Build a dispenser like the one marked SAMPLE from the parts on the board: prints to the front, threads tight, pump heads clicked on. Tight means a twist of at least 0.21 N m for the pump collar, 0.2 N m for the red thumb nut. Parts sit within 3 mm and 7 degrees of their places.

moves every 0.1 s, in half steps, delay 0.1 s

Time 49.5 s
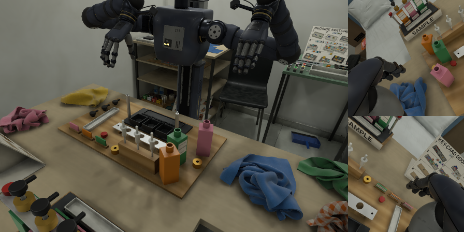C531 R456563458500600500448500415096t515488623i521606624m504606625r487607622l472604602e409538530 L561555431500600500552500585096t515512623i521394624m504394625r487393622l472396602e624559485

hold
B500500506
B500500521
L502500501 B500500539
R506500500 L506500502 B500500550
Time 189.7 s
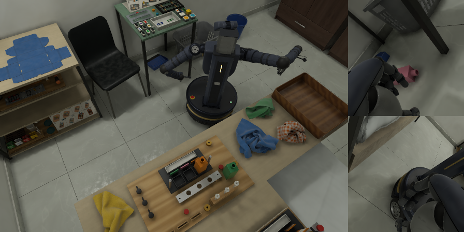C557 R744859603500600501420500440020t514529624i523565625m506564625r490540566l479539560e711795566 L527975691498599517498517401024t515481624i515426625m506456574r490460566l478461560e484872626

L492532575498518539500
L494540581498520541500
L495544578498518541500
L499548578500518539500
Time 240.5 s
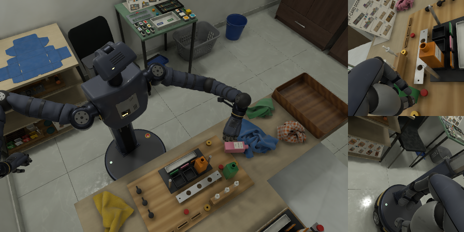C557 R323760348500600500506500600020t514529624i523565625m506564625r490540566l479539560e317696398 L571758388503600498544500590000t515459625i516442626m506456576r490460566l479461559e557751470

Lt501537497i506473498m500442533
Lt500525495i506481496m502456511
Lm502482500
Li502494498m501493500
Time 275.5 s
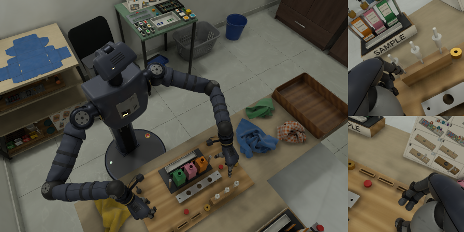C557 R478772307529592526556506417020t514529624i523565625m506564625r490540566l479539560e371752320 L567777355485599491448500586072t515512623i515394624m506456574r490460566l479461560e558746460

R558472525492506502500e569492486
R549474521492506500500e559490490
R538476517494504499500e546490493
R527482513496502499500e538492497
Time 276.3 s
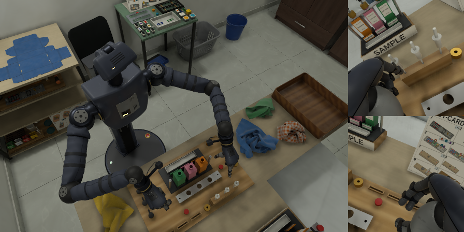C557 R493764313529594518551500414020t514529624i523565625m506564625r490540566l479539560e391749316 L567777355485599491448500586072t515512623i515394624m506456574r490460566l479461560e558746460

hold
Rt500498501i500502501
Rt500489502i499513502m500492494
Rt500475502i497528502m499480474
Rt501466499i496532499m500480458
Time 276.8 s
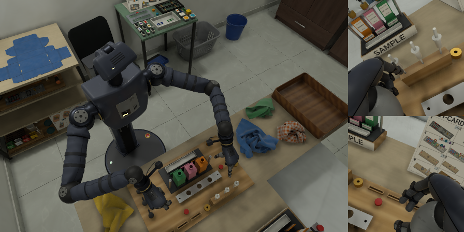C557 R493765313529594517551500414028t514522626i523574627m506558620r490540566l479539560e391749316 L567777355485599491448500586072t515512623i515394624m506456574r490460566l479461560e558746460

Rt501470497i495526496m500490464
Ri495513496m501500478
hold
Ri498503499m501501496
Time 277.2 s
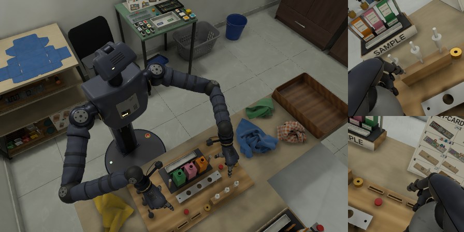C557 R493765313529594517551500414069t515489623i517603625m506543577r490540566l479539560e391749316 L567777355485599491448500586072t515512623i515394624m506456574r490460566l479461560e558746460

hold
Rm500500499
Rt500502501i500499500 Lt500497501i500501500
R507506503t500515502i500491502 L500512500t500485502i500509502
R516516509t500517501i500486501 L500530500t500483501i500513501
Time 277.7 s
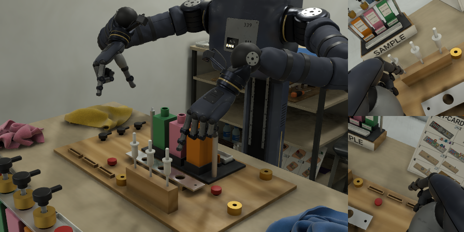C521 R458592553523594475426500433072t515488623i516605624m506544574r490540566l479539560e441577654 L515605490488599513574500567072t515512623i515394624m506456574r490460566l479461560e615573519

R520538476t500513500i500485501 L500554500t500487500i500515501
R526560470t500509500i500488500 L500574500t500490500i500512500
R526576468t499507500i499495500 L500580500t500493500i500506500
R526578468t500506500i500495500 L500572500t500494500i500505500
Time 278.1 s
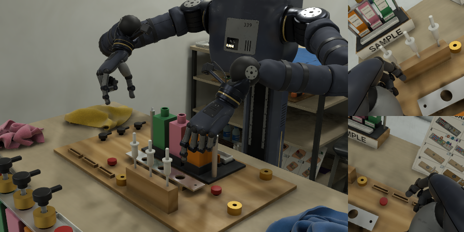C521 R462600549523594475426500433044t515506624i516587626m506544574r490540566l479539560e443581650 L515615490488599513574500567045t515494624i515412625m506456574r490460566l479461560e616578521

R526578470t500501500i500499500 L500556502t500498500i500502500
R524578472t500506500i500493500m500500499r500500499l500500499e520534484 L500540502t500490499i500511499m500501498r500500498l500500499
R522574474t500501500i500498500m500500501r500499500l501500500e518530486 L500522500t500499500i500502500m500501500r499500500l501500500
R520564478t500506500i500493500m500500499r500500499l500500499 Lt500491499i500510499m500500499r500500499l500500499
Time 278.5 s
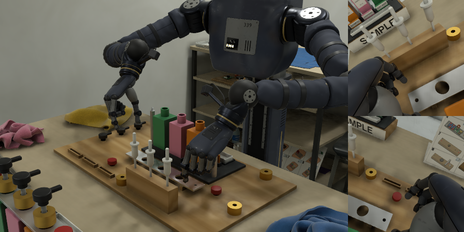C521 R467617542523594475426500433036t515512625i515583626m506544574r490540566l479539560e447589646 L514628490488599513574500567034t515486624i515419625m506456574r490460566l479461559e616583522

R514550484t500499500i500501500m500500501r500500501l500500501 Lt500504500i500497500m500500501r500500501l500500501
R508534490
R506520494
hold
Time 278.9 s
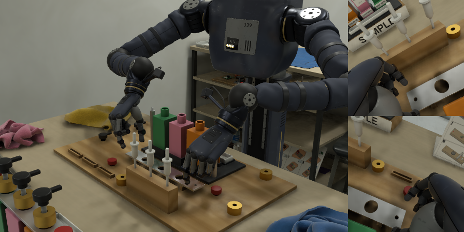C521 R470628538523594475426500433033t515514625i515580626m506544575r490540566l478539560e451594643 L515629490488599513574500567032t515485624i515421625m506457574r490460566l478461560e616584522

Rl500500499
hold
hold
R500506502 L500506500
R500516504500498498500 L500516502
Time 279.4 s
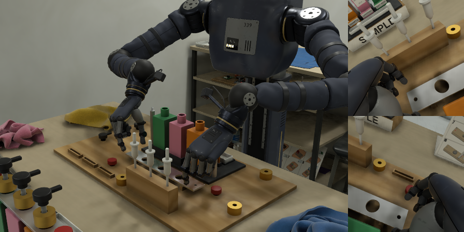C521 R471629538523594475426500433035t515513625i515581626m506544575r490540566l478539559e451595643 L515629490488599513574500567034t515487624i515419625m506457574r490460566l478461560e616584522

R500524504 L500526502
R500526504 L500526502
R500518502 L500520502
R500508500
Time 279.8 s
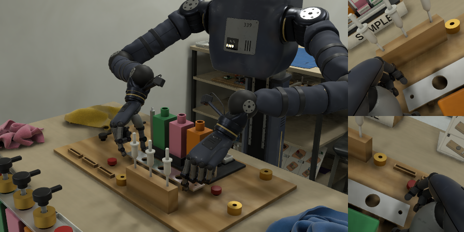C521 R471633539524594475426501432035t515513625i515581626m506544575r490540566l478539559e452597645 L515633490488599513574500567034t515487624i515419625m506457574r490460566l478461560e616585523

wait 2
Rt500501500i500499500 L500500500t500498500i500501500
R500504500t500505500i500495500 L500504500t500494500i500505500
R500508500498500502500 L500508500
Rt500505500i500495500 Lt500496500i500504500
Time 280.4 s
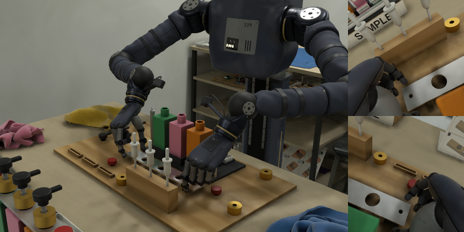C521 R471634539524594475426501432034t515513625i515581626m506544575r490540566l478539559e452597645 L514634490488599513574500567033t515486624i515420625m506457574r490460566l478461560e616586523

Rt500504500i500495500 Lt500497500i500504500
Rt500504500i500495500 Lt500497500i500504500
Rt500504500i500495500 Lt500497500i500504500
Rt500504499i500495499m500500499r500500499 Lt499500500i499500500
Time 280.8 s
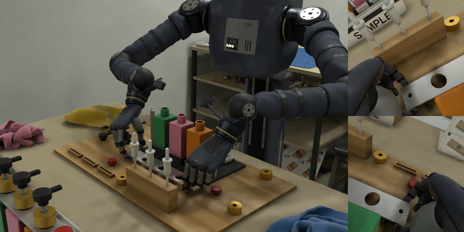C521 R471635539523594474426499432024t515519625i515574626m506544575r490540566l478539559e452598645 L514635490488599513574500567024t515481624i515426625m506457574r490460566l478461560e616586523

Rt501514497i502486497m500500497r500500497l501501498 Lt501491499i501509499m500500498r500500498l501500498
Rt502523494i503477493 Lt501481496i502519496m500500497r500500497l501500497
Rt502526493i503475493m500500497r500500497l501501497 Lt502475493i503524493m500500497r500500497
Rt502526493i503474492m500500497r500500497 Lm500500497r500500497l501500497
Rm500500497r500500497l500500498 Lt502474493i503525493m500500497r500500497
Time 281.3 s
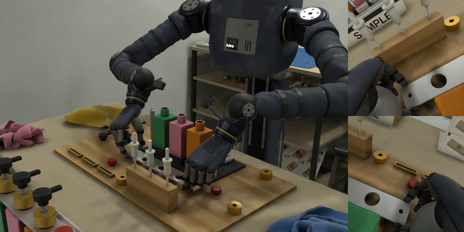C521 R471635539523594474426499432022t515521624i516572625m506544571r490540563l479540556e452598645 L514636490488599513574500567021t515478624i515428625m506457571r490460563l479461557e616586523

Rm500500497r500500497l500500498 Lt502475493m500500497r500500497l501499498
R500490500m500500497r500500497l500500498 L500492500m500500497r500500497l500500498
R502480500 L502482500
R502464502m500500497r500501497l500501498 L502464502m500500497r500499497l500500498
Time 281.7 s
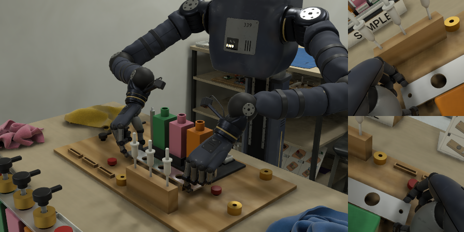C521 R471635539523594474426500432022t515521624i516572625m506544568r490540560l479540554e452598645 L514635490489599513574500567021t515479624i515428625m506457568r490460560l479461554e616586523

R502452504498500502500 L502450504498502502500
R504436508496500504500m500500497l500501498e486472496 L504432506496502504500m501499497l500499499
R508422510496500506500m500501498r499501499e484466496 L508420510496500506500e520468492
R512416516496500506500e486468496 L512416514496500506500r499499499l500499499e524464492
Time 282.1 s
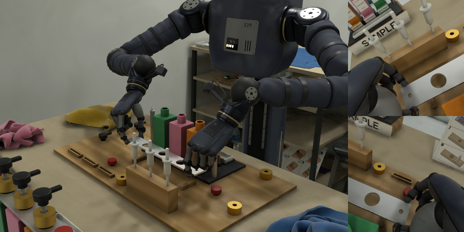C521 R471623540521594472426497433022t515521624i516572625m506544564r490541557l478541552e450594645 L515623491487599511574503567022t515478624i515428625m507456564r490459557l479460552e618583522

R516418520496500504500e488472496 L518418520496500504500
R520420526496500504500r500502499e488472498 L522420526496500504500
R526424530496500504500e488472498 L526424530496500504500m499499499r500498499l500499499
R534434540496500506500 L534434540496500504500
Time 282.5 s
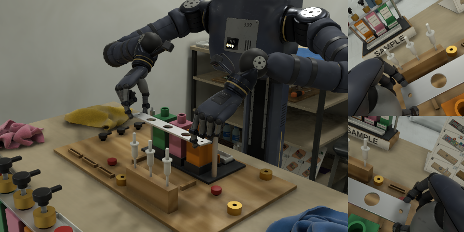C521 R475606544518593469426492433022t515521624i516572625m506545563r490543556l478541551e447588644 L519606495483598507574508567022t515478624i515428625m507456563r490458557l478459551e623576521

R538448546496500506500 L538448546496500506500
R538478546496500504500 L538476544
R530506538 L532506538498500502500
R518522522500500502500 L518522522498500502500
